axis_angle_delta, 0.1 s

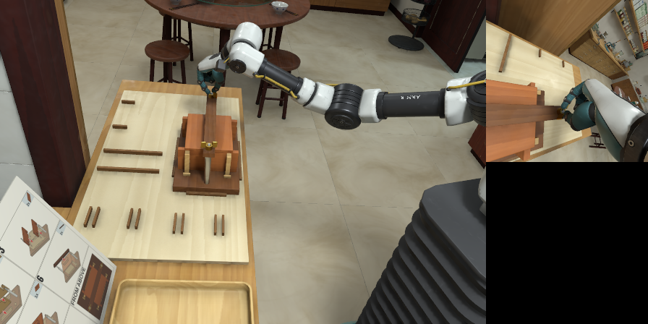R 508 -669 171, -11 -12 -99, 70 -71 1, 0, tips 7 41 120, 21 54 122, 6 44 69, -9 40 61, -21 40 55. Base. Camera 795 363 777, -29 -72 -63, -95 30 10

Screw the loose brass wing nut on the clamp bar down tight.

position: -0.1 0.0 -0.1; rotation: -0.19 0.91 -0.36 0.8; thumb: 0.9 -0.2 0.1; index: -0.4 0.0 0.1; middle: 0.0 0.0 -0.3; ring: 0.0 0.0 -0.2; little: 0.0 0.0 -0.2
base: 0.0 0.0 0.0
